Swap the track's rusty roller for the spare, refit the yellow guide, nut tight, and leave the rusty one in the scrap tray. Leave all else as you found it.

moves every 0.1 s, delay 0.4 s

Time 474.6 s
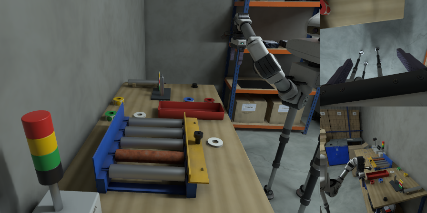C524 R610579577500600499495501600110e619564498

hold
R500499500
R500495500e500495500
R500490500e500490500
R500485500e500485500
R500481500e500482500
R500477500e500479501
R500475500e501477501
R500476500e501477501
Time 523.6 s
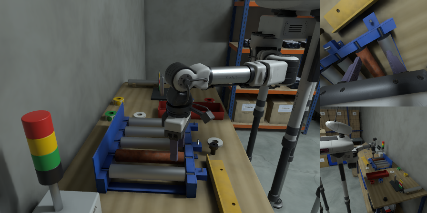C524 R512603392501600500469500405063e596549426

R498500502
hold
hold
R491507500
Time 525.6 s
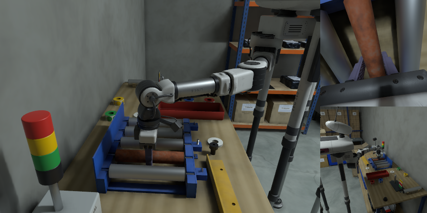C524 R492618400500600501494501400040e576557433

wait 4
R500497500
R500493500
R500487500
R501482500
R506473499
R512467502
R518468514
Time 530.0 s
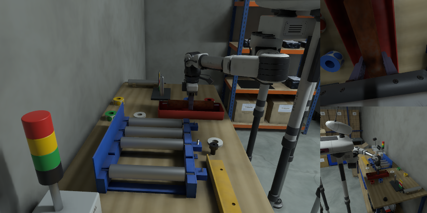C524 R538618501501600501494501400039e590548428

hold
hold
hold
hold
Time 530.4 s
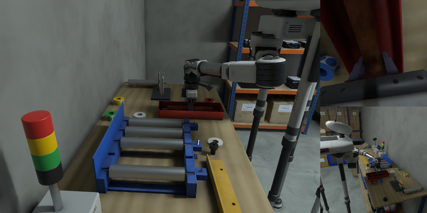C524 R538625501501600501493501400049e589551428

R501497500
R500482500
R500465499
R500453500
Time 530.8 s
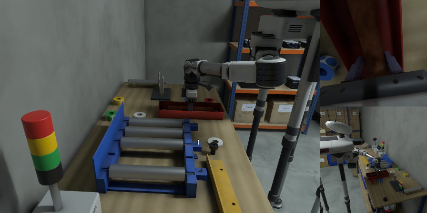C524 R538624501501600501493501400053e589551428

R500447500e506477501
R500445500
R499446502
R494451513
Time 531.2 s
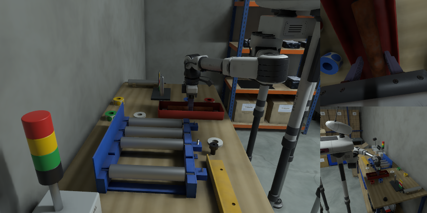C524 R538617501500600501493501400053e590547428

R487460526500500500507
R481476538
R477491546
R475499549
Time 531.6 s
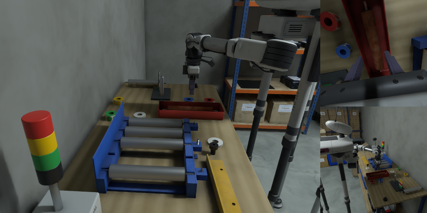C524 R538594501500600500493500400053e593537429

R474500550
R475500550
R475500550
R475500549
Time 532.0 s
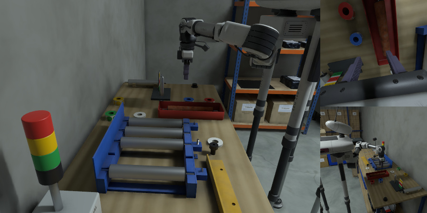C524 R531582516500600500493500400060e577528438

R475500549e465503543
R475500549
R475501549
R475501549
